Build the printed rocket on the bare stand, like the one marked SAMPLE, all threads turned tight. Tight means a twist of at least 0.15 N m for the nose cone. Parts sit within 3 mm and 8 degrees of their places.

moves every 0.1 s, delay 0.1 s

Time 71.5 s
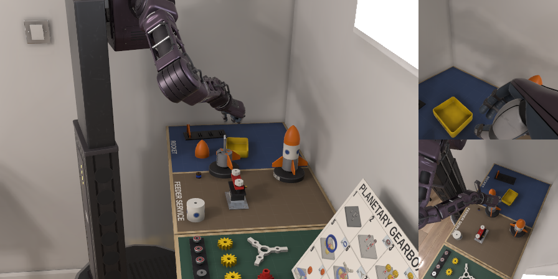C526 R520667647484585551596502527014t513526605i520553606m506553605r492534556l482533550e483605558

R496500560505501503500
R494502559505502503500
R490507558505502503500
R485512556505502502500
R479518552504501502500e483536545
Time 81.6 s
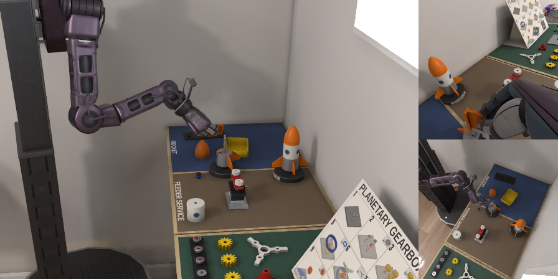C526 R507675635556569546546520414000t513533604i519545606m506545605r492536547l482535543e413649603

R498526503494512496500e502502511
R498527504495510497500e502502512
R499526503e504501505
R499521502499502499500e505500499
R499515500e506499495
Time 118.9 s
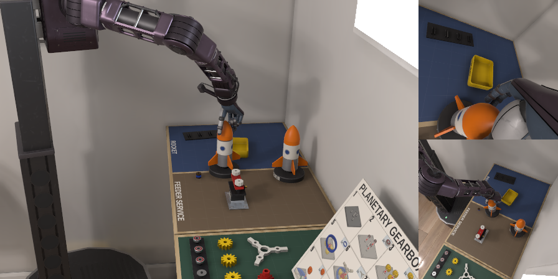C526 R517678641486596475546529584062t512502605i520577606m506576606r492534555l482533550e485585591

R496499501500444500500
R496499500500440500500
R496499500500438500500
R496499499500438500500
R496500499500438500500e505505520
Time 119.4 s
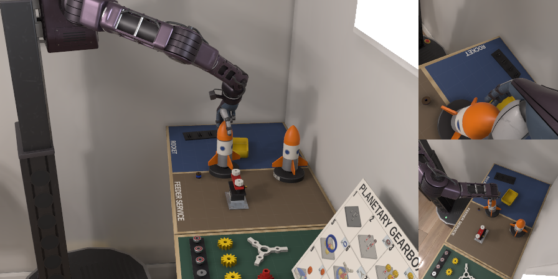C526 R516678641509596472469529591062t512502605i520577606m506576606r492534555l482533550e484593594

R497500499500438500500e507499523
R498499498500438500500
R499499498500439499500
R499499497500438500500e504496514
R499499498500440500500
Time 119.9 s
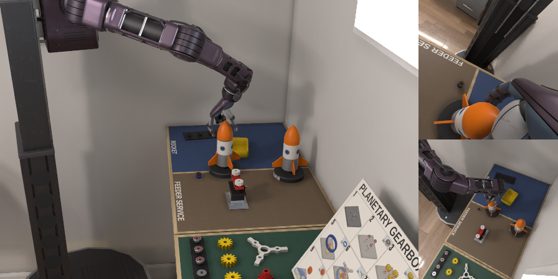C526 R516678641529596496405529512062t512502605i520577606m506576606r492534555l482533550e487594603

R499499498500450500500e504492509
R499500499500462500500e504490508
R499500499500479500500
R499499500500492500500
hold
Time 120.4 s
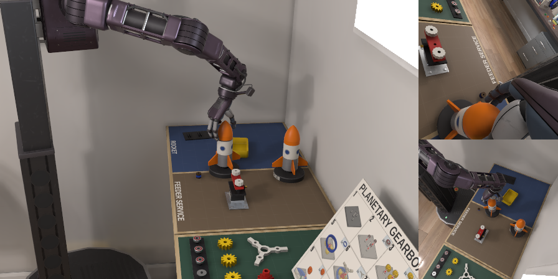C526 R516678640523596517422529444062t512502605i520577606m506576606r492534555l482533550e489590608

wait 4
R499499501
hold
hold
Rt500505500i500492500m500495500
hold
Ri500497500
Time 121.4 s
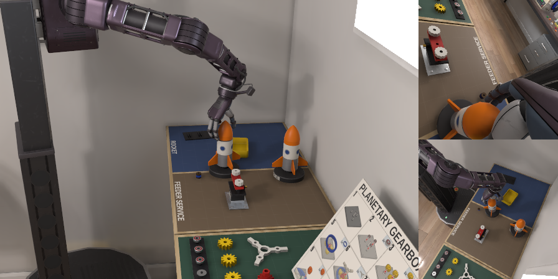C526 R516678641523596517423529444061t512502605i520576606m506576606r492534555l482533550e489590608

R498499501500501499500t500504500i500502500m500495500
R498499501500511500500t500501500i500501500m500499500
R498499502500524500500t501510500i500495500m499495499r500500499l500500499
R498500502500541500500t502524496i499487499m499489497r500500498l500500498e498503495
R499500503500553500500t503538489i499479497m499481495r500500497
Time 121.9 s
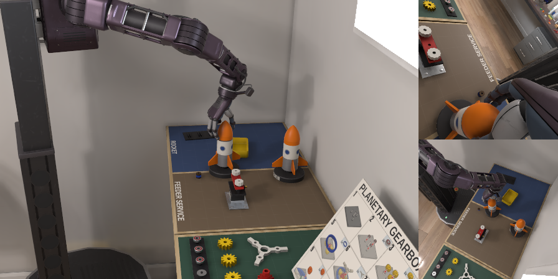C526 R516678641525596514416529455049t512509605i520572606m506570606r492534555l482533550e489591607

R499500503500560500500t502529492i499484497m500485496l501500498
R499500503500562500500t502519496i499490498m500490498r500500498l501500498e496502484
R499500503500563500500t502512498i499494499m500494499r500500498
R500499503500563500500t502508499i499496500m500496500r500500498l500500498
R501499503500563500500t501505500i499498500m500498500r500500498l500500498e495494479
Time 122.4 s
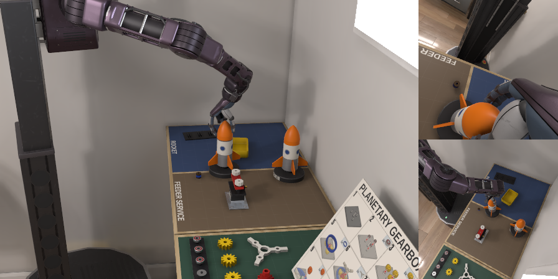C526 R516678641526596487414529542045t512511604i520569605m505569605r492534552l483533547e487592602

R501499502500562500500t501503500i499499500m500498500r500500498
R501499502500562500500t500502500i500499500m500499500r499501498l500501499e498486485
R501499501500561500500t501501500i500499500r499501499
R501499501500556500500t501504500m500498500
R501499501500550500500t501507500i500497500m500496500r500501500l500501500
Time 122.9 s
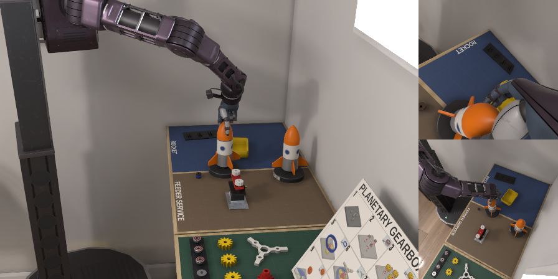C526 R516678641505596471483529594047t512510604i520570605m505569605r492534549l482533545e486587594

R501499500500546500500t501510499i499496500m500495499r500501499l500501499
R500499500500544500500e500493498
R500500500500544500500t502511499i499494500m500493499r500501498e494509488
R500500499500548500500t502510499l500500499e489523481
R500500498500555500500t503509499m500494499
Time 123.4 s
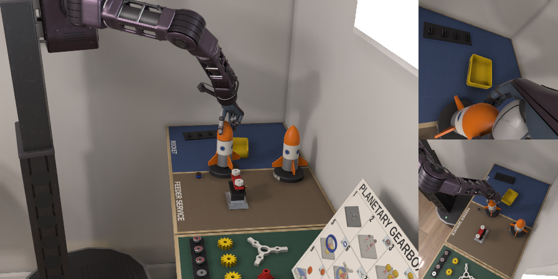C526 R517678641483596476556529578046t511511604i519569605m505569605r492535548l482535544e486582593

R500499498500561500500t503507500i500496500m500495500
R499499498499564500500t502506500m500496500r500500501
R499500498499563500500t502505500i500497500l500500501e500511506
R498500498499563500500r500499502
R497500498500563500500t502507499m500495499l501499502e504507514
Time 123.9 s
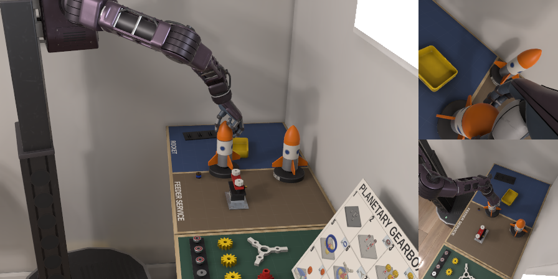C526 R517678641471596503595529492046t512510605i520569606m505569606r492536548l482535543e483591590

R496500498500564500500i500496499e506505518
R496500499500563501500t502508499m500494499l501500500e510496524
R496500500499563501500m500495499r500501499l500501499e510494526
R496499500499558501500t502506500e509493524
R496499501499547501500t502505500i499497500m500496500e506496519
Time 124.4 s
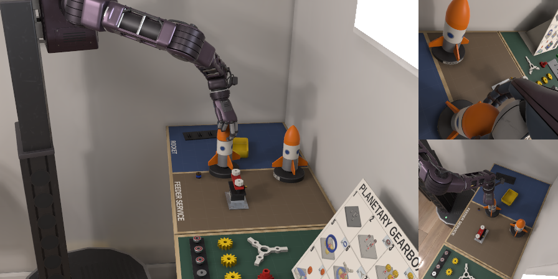C526 R517678640488596527542530414046t512510604i520569605m505569605r492535549l482534544e486591599

R497499501500532501500t502504500i499498500m500497500r500499501l500499501e503498510
R498499501500517501500
Rt502506500i500497500m501496499r500499502l500499502
Rt501507499i500496500m501495499r500500501
Rr500501500l500501500
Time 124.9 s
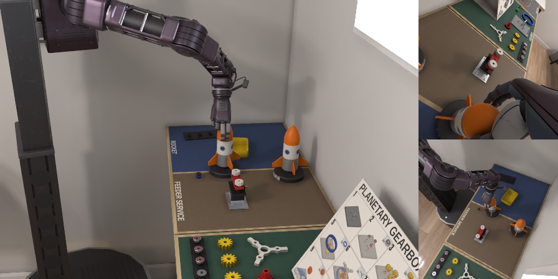C526 R516678640501596529497529404046t512510604i519569605m505569605r492535550l482534545e488590604

Rt501506500m500496500
Rt500502500i500499500m500498500r500500499l500500499
R499499501500498500500t500499500i500501500m500501500r500499500l500499500
R500499501500490500500t500497500i500503500m500503500
R500500501500479500500t500495500i500505500m500505500
R501500501500463500500t500493500i500506500m500507500r500500502l500500501
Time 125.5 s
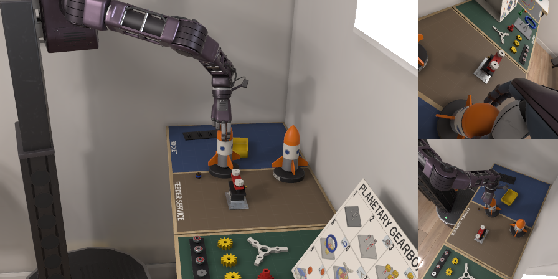C526 R516678640499596529501529404049t512509604i520571605m506571605r492535550l481534545e488590604

R501500502500451500500i500504500m500504500r500500503e500489492
R501499502500444499500
R501499502500442500500r500500503l501500501
R500499502500442500500e494497479
R500499503500441500500l500500501
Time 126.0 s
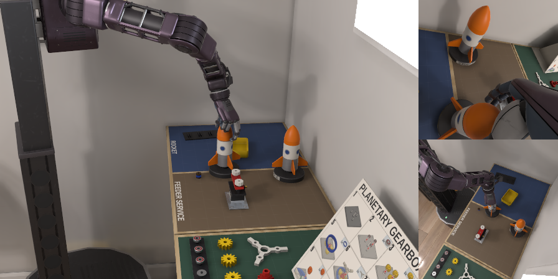C526 R517678641479596521567529432061t512503604i520576605m506576605r492534553l481534546e488587599

R499499503500441500500r500500501l500500501e492502479
R499499504500442500500l500500501
R499500503500441500500r500499501l500500501e495500487
R499500503500441500500l500500501e496499490
R498499503500443500500l501499502
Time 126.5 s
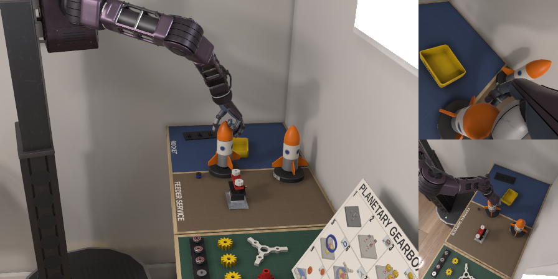C526 R517678641472595491592530527061t512502604i520576605m506576605r492534555l482533548e485586592

R497499503501446500500e500497499
R497499502500447500500
R497499502500448499500l500500501e499507500
R497499502500447499500
R496500501500444500500
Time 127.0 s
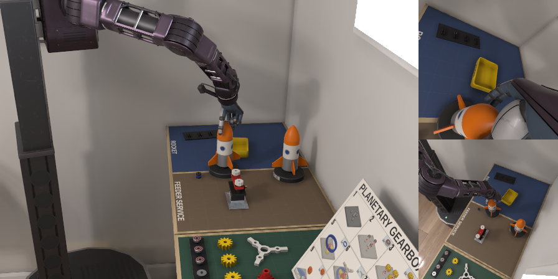C526 R517678641489596473537529588061t512502604i520576605m506576605r492533555l482533550e485586591

R496499500500442500500
R495499500500441500500
R496499500500441500500
R496500500500441500500e505507519
R497500499500441500500e506504521
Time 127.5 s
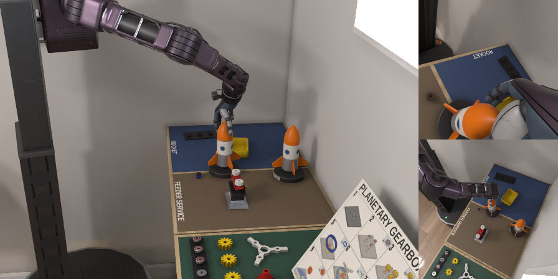C526 R516678641513596474457529586061t512502604i520576605m506576605r492533555l482533550e484593594

R497499499500440500500e507499522
R498499498500440499500
R498499498500441499500
R499500497500442500500e504497514
R499500497499442500500
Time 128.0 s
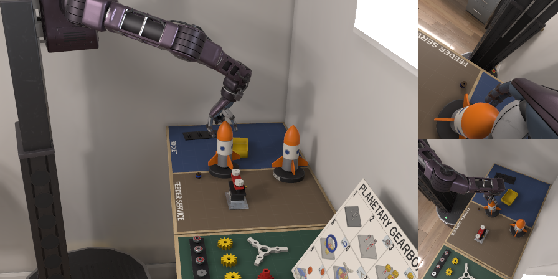C526 R516678641529596499404529503061t512502604i520576605m506576605r492533555l482533550e487594603

R500499498499446500500
R500499499500457500500e503491507
R500499499500471500500
R499499500500486500500
R498500501500495500500
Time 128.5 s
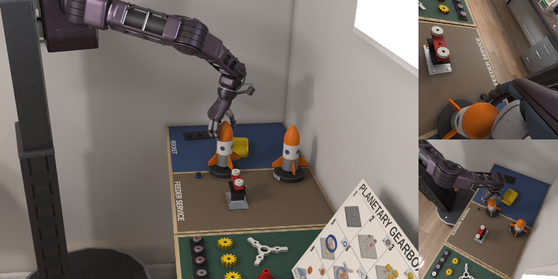C526 R516678640522596519426529439061t512502604i520576605m506576605r492533555l482533550e489590608

R499499501
hold
Rt500505500i500495500m500495500
hold
R499500500t500505500i500495500m500495500
Rt500505500i500495500m500495500
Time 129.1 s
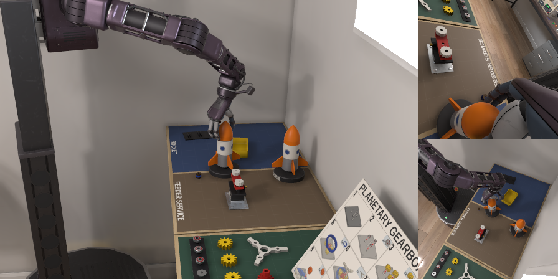C526 R516678641522596519427529438057t512504604i520574605m506574605r492533555l482533550e489590608

R499500500500501500500t500509500i500495500m500496499e501496502
R499499501500510500500t501522497i499489499m500489498r500500498l500500498e500498500
R499499503500523500500t502527495i499487499m499487497l501500498
R498499503500540500500t502515498i499491499m499492498r500500497
R498499504500553499500t501510499i499494500m500494499l501500498e498504493
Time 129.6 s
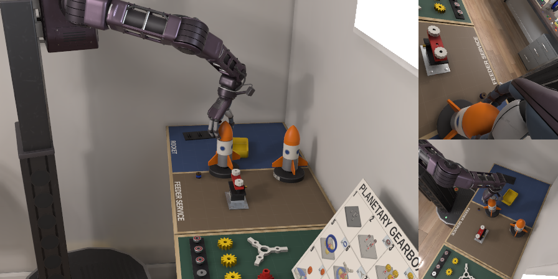C526 R516678640524596516420529448044t512512604i520569605m506569605r492533554l482533549e489590608

R498500504500560499500t501506500i499496500m500496500r500500498e498502490
R499500504500562500500t500503500i500498500m500498500r500500498l500500498e497501487
R500500504500563500500t500502500i500498500m500499500r500500498l500500498e496501483
R501500503500563500500t499502500e494499479
R501500503500562500500t499505500i499497500m500497500r500501499l500501499
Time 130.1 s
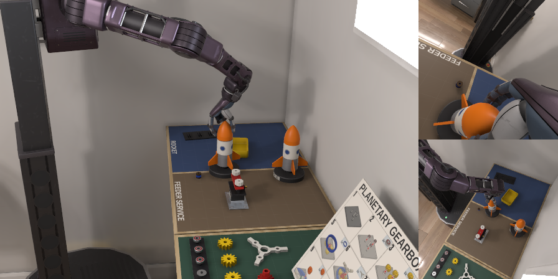C526 R516678641527596489411529535046t513510605i520569605m505570605r492533551l483533546e487591603

R502500502500562500500t500507499i499496500m500496499r499501499l500501499e495494480
R502500502500562500500t500509499i499495500m500495499r499501498l500501499
R502500501500561499500l500501499e498485486
R502500501500558500500t500510499i499493499m500493499r500501498l500501499
R502499500501554500500t501509499m500494499l500501499
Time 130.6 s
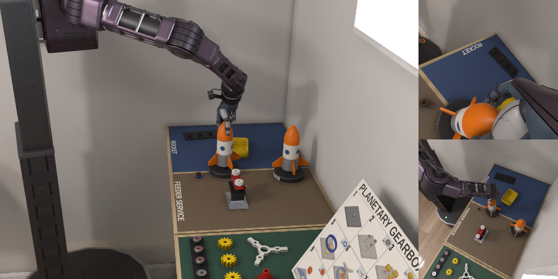C526 R516678641505595471484530594046t512511605i520569606m505569605r491534549l482534544e486588594

R501500500501550500500t501508499i499494499l500501499
R501500500500547500500t501507500i500496500m500496500r500501499e502488501
R500500500500544500500t500506500r500501500e497501493
R500500499500548500500t500505500i500497500m500497500r500500501l500499501e490518482
R500499498500554500500r500500502
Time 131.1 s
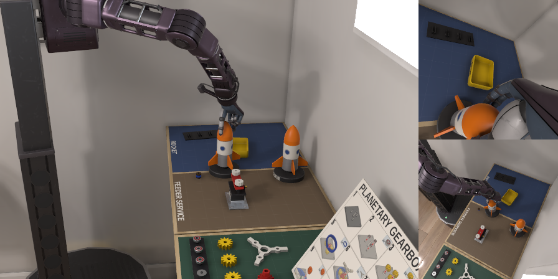C526 R517678641484596475552529580046t512510605i520568605m505569605r492535547l482535543e486582593

R500499497500560500500t502505500l501499502
R500500497500563500500
R499500498500564500500t502506499i499496499m500496499
R498500498499563500500t502507499i499496500e502511511
R497500498499563500500m500496499l500500499e505507516
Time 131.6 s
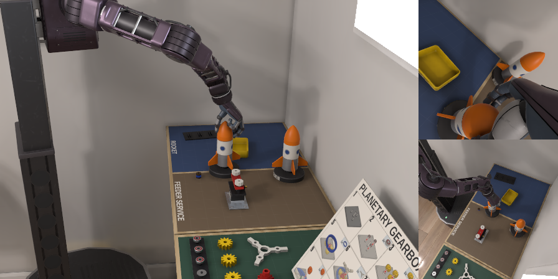C526 R517678641471596502596529497046t512510605i520569605m505569605r492535549l482534545e483591590

R497500498499563500500r500500499
R496500499500563500500t502506500m500496500e507501520
R496499499500563501500t502505500e509494523
R496499500500557501500m500497500r500500501l500500501e510489524
R496499501499547501500e507492519
